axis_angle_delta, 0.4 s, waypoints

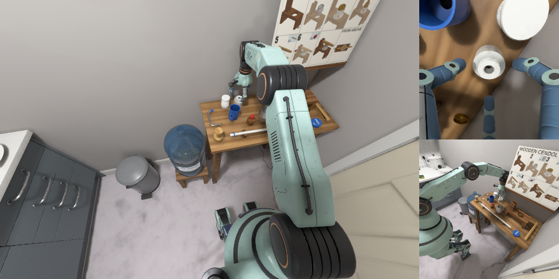R 657 -115 76, 1 -3 -100, 100 -7 2, 76, tips 0 -46 147, 40 23 147, -40 23 147. Base. Camera 40 196 685, 50 -10 -86, -20 -98 0

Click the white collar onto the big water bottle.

position: -0.3 0.1 -4.8; gripper: 7.7; index: 0.0 0.0 0.0; middle: -0.1 0.0 0.0
base: 0.0 0.0 0.0
